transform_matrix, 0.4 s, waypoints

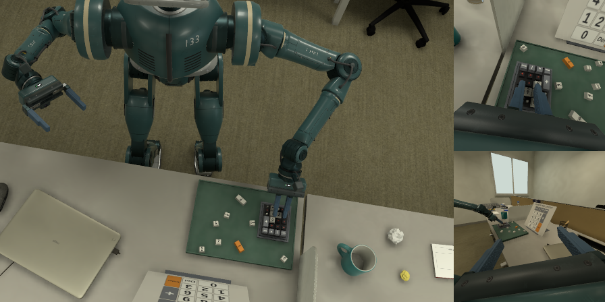R 284 -285 1016, 68 73 -7, 72 -65 25, 110. L 491 347 806, 70 -11 -71, -16 -99 0, 19. Base. Camera 889 55 2117, -42 9 -90, 2 100 9
right matrix: -0.139 0.716 0.684 0.284 0.223 -0.650 0.726 -0.285 0.965 0.254 -0.070 1.016; gripper: 0.110
left matrix: 0.697 -0.163 0.699 0.491 -0.118 -0.987 -0.113 0.347 0.708 -0.004 -0.707 0.806; gripper: 0.019
base: 0.000 0.000 0.000

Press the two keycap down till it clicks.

left matrix: 0.702 -0.152 0.696 0.491 -0.109 -0.988 -0.107 0.347 0.704 -0.001 -0.710 0.808; gripper: 0.000
